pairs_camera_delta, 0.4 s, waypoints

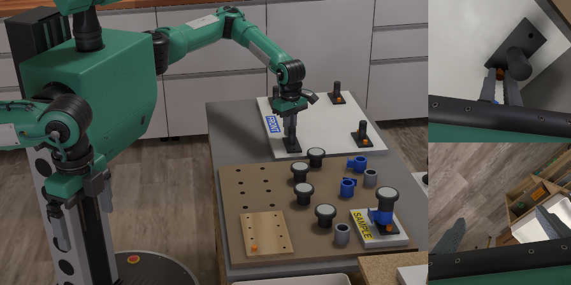R -229 146 1028, 5 87 48, 46 -45 77, 110. L 249 -38 1885, 5 88 48, -83 30 -47, 13. Base. Camera 942, -5 -87 -48

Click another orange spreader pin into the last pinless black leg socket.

R: position x=+0 y=+0 z=+0 rotation rx=+0.0 ry=+0.0 rz=+0.0 | L: position x=+1 y=+21 z=+11 rotation rx=-0.1 ry=-0.4 rz=-0.3 grip=-13 | base forward=+0 left=+0 turn_left=+0.0
